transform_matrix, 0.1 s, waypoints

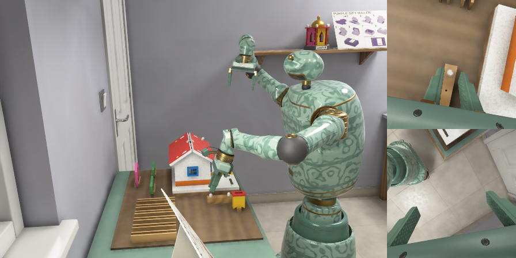R 337 -276 1191, 14 4 -99, 93 -34 11, 110. L 550 209 878, 38 0 -93, 0 -100 0, 25. Base. Camera 701 1462 1479, -6 -96 -28, -100 8 -3
right matrix: 0.330 0.934 0.135 0.337 0.941 -0.337 0.038 -0.276 0.082 0.115 -0.990 1.191; gripper: 0.110
left matrix: 0.927 -0.005 0.375 0.550 -0.006 -1.000 0.001 0.209 0.375 -0.003 -0.927 0.878; gripper: 0.025
base: 0.000 0.000 0.000

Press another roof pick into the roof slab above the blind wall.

right matrix: 0.315 0.938 0.143 0.336 0.945 -0.324 0.042 -0.276 0.086 0.121 -0.989 1.190
left matrix: 0.927 -0.005 0.375 0.550 -0.005 -1.000 0.001 0.210 0.375 -0.003 -0.927 0.878
base: -0.001 0.000 0.000
